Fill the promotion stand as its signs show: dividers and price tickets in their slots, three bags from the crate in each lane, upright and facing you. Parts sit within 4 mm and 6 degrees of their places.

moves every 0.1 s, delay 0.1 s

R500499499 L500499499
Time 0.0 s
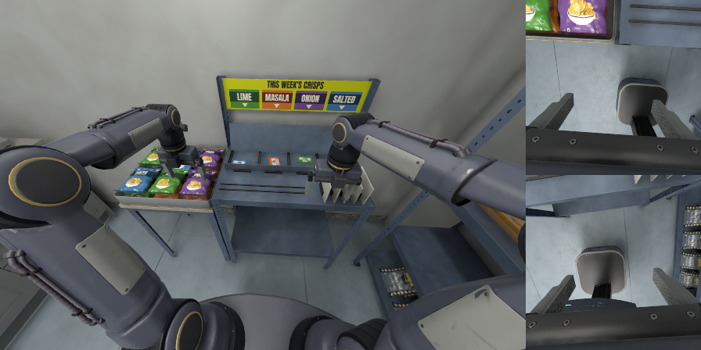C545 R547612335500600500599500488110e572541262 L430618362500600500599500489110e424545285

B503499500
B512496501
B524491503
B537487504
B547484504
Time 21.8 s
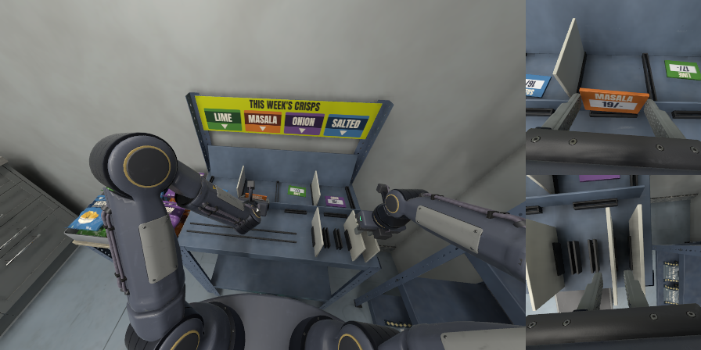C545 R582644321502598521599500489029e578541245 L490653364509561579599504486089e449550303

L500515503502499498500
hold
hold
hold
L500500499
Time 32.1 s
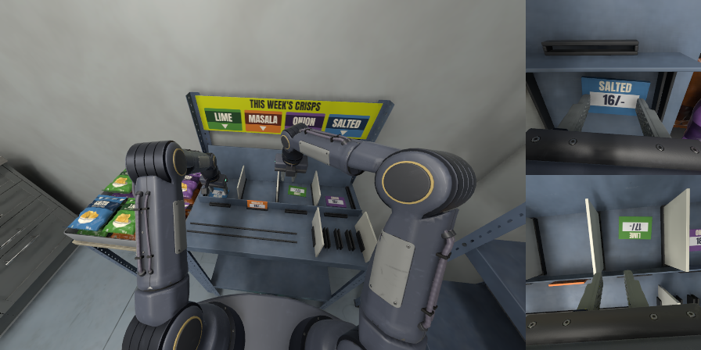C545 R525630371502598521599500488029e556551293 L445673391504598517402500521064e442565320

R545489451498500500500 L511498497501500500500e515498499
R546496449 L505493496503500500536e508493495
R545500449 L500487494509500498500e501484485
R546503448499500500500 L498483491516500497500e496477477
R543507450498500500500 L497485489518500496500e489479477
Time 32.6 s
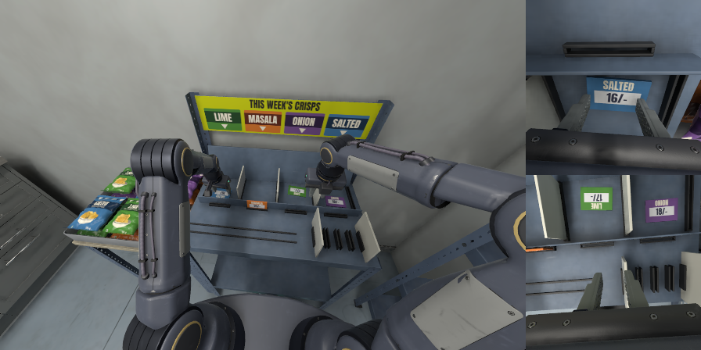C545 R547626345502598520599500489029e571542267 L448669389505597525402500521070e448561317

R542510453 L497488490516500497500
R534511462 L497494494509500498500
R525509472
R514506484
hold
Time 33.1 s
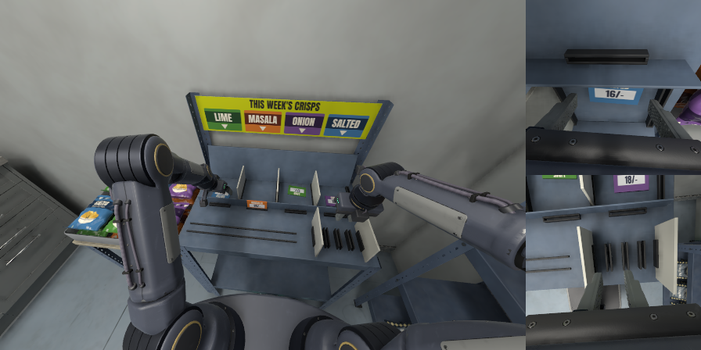C545 R565631326502598518599500489029e577541246 L447666386509590543402500521100e442554309

hold
hold
hold
hold
R499499499
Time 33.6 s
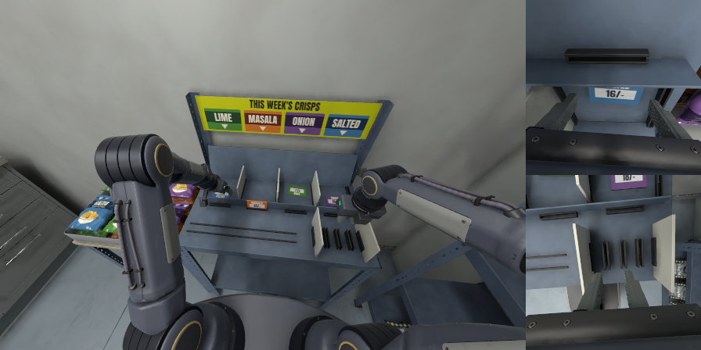C545 R565632325502598518599500489029e577541245 L447666386509590542402500521100e442554309

hold
hold
hold
L499505499
L498510500
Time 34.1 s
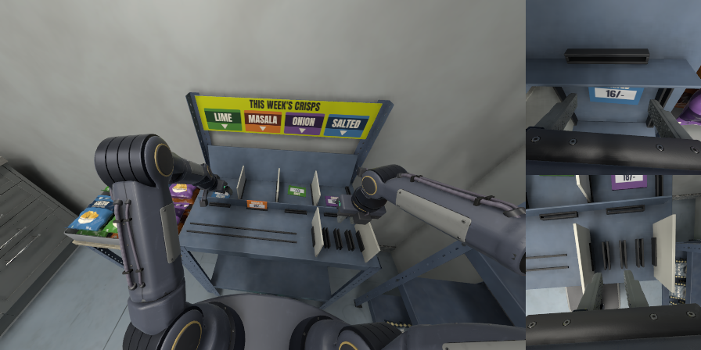C545 R565632325502598518599500489029e577541245 L447666386509590542402500521100e442554309

L497514500
L498515500501499500500
L499512499
L500508499500500500472
L500503499
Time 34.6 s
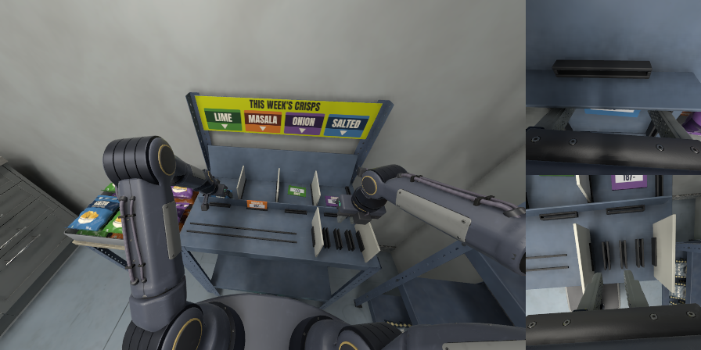C545 R565632325502598518599500489029e577541245 L446673386509590543402500520100e441558313

hold
hold
hold
hold
R501499498 L499498499
R510497493 L499491499500501501500
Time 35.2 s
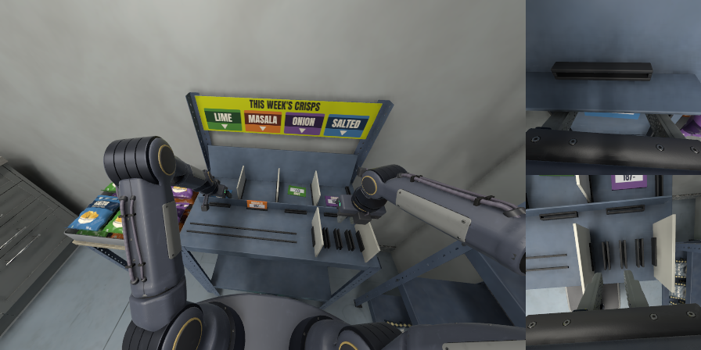C545 R565632325502598518599500489029e577541245 L446673386509590543402500521089e440558313

R521495485 L500480500501503502500
R533492476 L500462500503507504500
R542490470 L500448500505512507500
R546489468 L500437500506517510500
R547489467499500500500 L500432500507520512500
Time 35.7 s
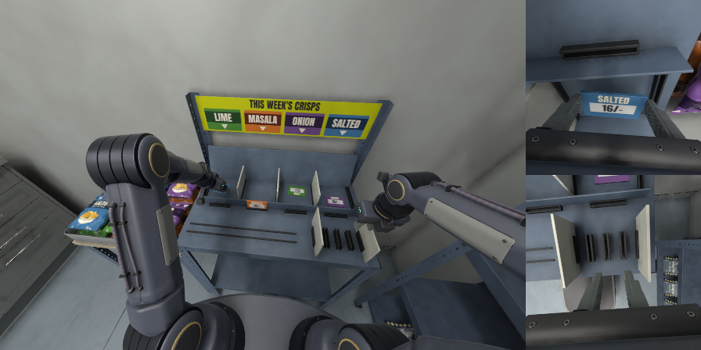C545 R578629317502598518599500489029e578542233 L446659386508589545405493530089e442551305

R547489467 L500428501507522513500e488480458
R546490469 L501428501508523513500e483485461
R538491474 L504433499508522513500
R528493480e499503489 L512441497508522513500
R515496489 L528458494507521514500
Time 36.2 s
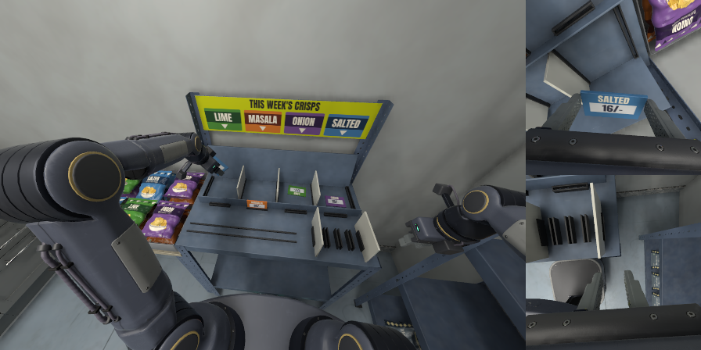C545 R601624301501598518599501489029e574544220 L447623387508584554427468561089e437541284

R505499496 L544475489507520515500
L559488485508521516500
L565495483508520516500
L569499482508520516500
L568499482508520516500
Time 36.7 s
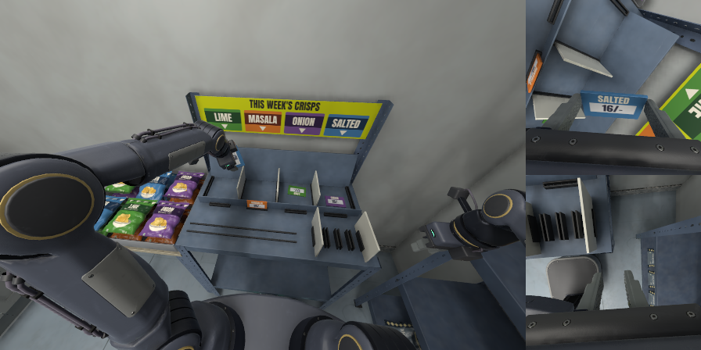C545 R605623298502598517599500489029e574544219 L471611381508578562466443575089e440538276

L568499482508520516500
L568499482507519516500
L569498481507519517500
L569498481508519518500
L569498482508518518500
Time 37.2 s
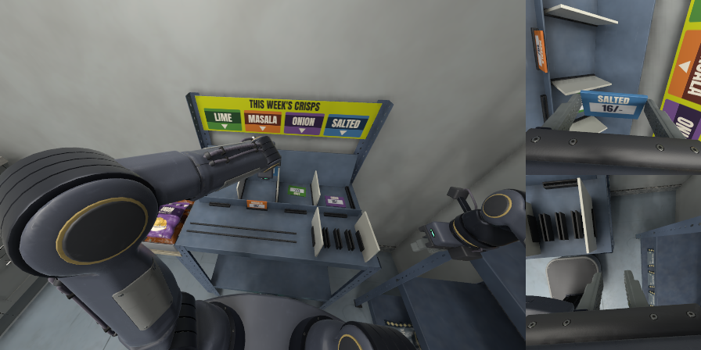C545 R605623298502598517599500489029e574544219 L503610373509572569507430571089e458538273

L567499482508517519500
L565498482508516519500
L568498482508517520500e543516499
L567498482508517519500
L565499483508516519500
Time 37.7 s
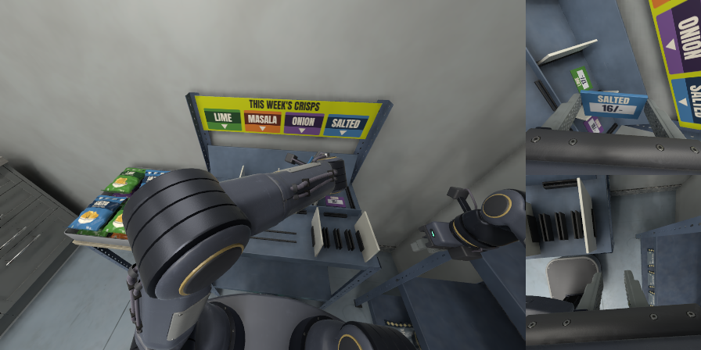C545 R605623298502598517599500489029e574544219 L542610363508563577556433549089e481544271

L565501482508516520500
L560506483508516520500
L547520487508516520500
L531535492508515521500
L515552496508514522500
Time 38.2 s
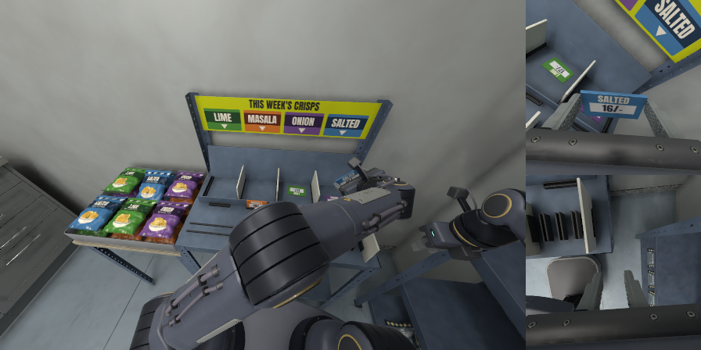C545 R604623298502598517599500489029e574544219 L572611355509556582584452523089e502556270

L504561499508513521500
L499567501508512521500
L498565502507511519500
L499556503505509515500e524535499
L499547504504506510500e519532503
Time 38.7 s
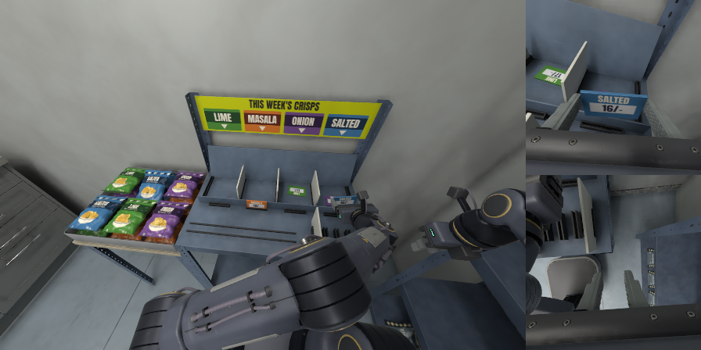C545 R604623298502598517599500489029e574544219 L578645354509546588599490494089e518573267

L499532505502503505500e512523504
L499518503
hold
L499501499
L499499499
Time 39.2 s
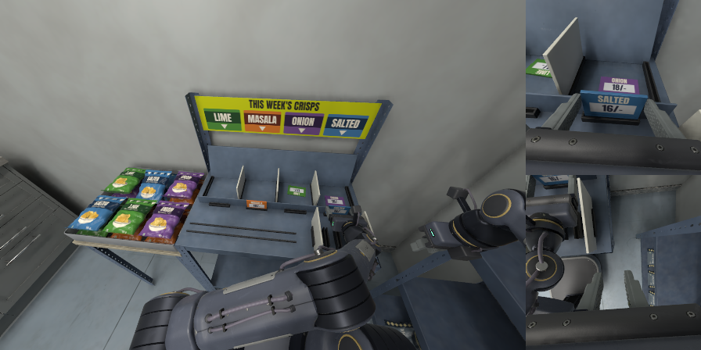C545 R604623298502598517599500489029e574544219 L578660356510544589599500488089e524584268

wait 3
L498499499
R498499499
hold
L499499500
hold
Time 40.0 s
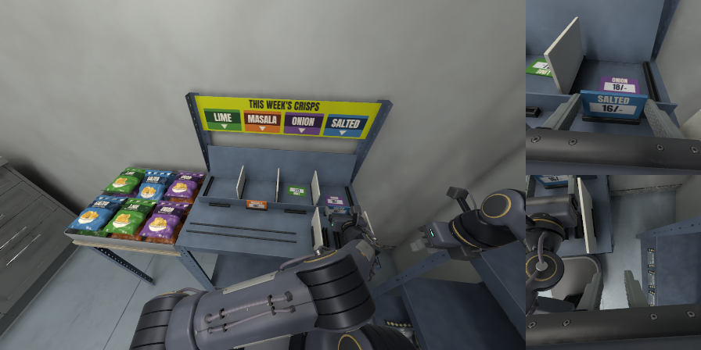C545 R604623298502598517599500489029e574544218 L578660356510544589599500489089e524584267

hold
L499499499501500500500
hold
L500500499502500500500
hold
L499500499
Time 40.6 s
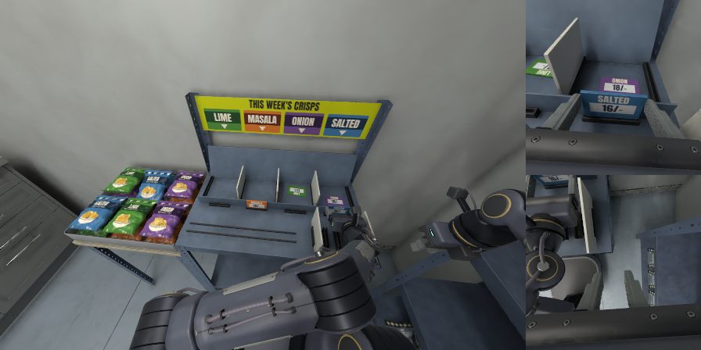C545 R604623298502598517599500489029e574544218 L578660356510543590599500489089e524585267

L499500500
hold
L498500499
R499499500 L498501499
L499501499
L500502500
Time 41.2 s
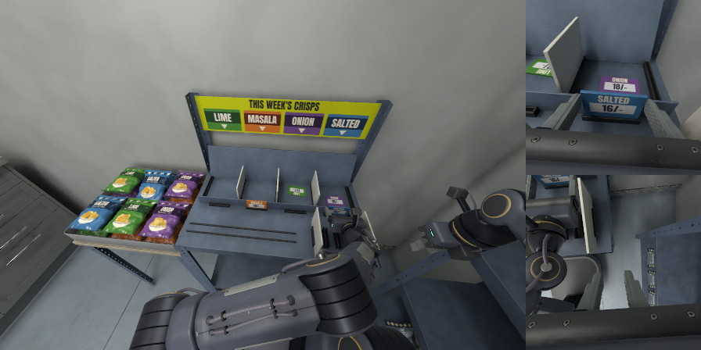C545 R604623298502598517599500489029e574544218 L578661356510542590599500489089e524585266

L499503500
L499505500
L499505499
L499503499
hold
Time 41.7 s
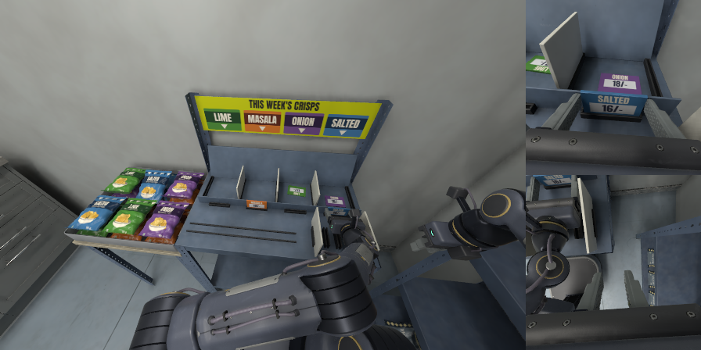C545 R604623298502598517599500489029e574544219 L578664356510542590599500489089e525587267

hold
L499500500500500500513
hold
hold
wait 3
L498495496
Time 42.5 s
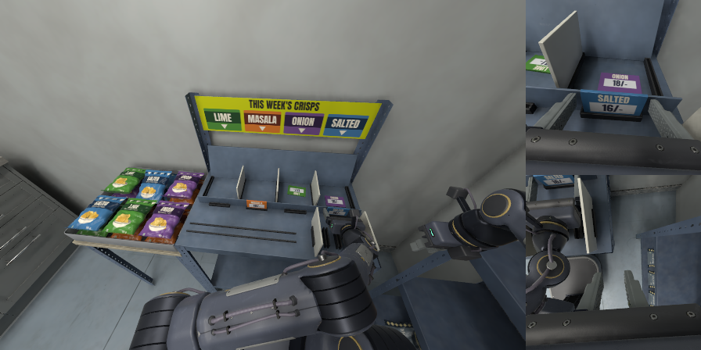C545 R604623298502598517599500489029e574544219 L578664356510542590599500489102e525587267

L498490489
L498481484498500500500
L497470481494500501500
L494460483489500501500
L491454487483500501500
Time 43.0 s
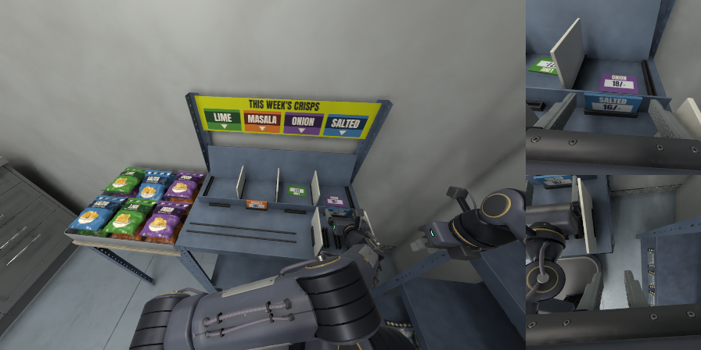C545 R604623298502598517599500489029e574544219 L577657351510545589599501488102e522580265

R493500504501495498540 L480458491482500502500
R483503513502486496540 L465468492484500502500
R470506523502475493540 L449479491487499502500
R458509532503466490540 L439488490490499501500
R452511538504460488540 L434493490492500501500
